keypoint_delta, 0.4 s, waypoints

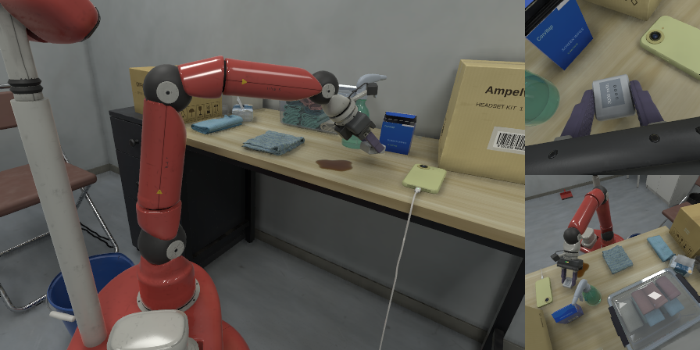R 302 260 801, 71 67 20, 26 0 -96, 45. Camera 1062, 1 41 91, 100 -2 0

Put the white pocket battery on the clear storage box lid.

R399403558480498521496498548
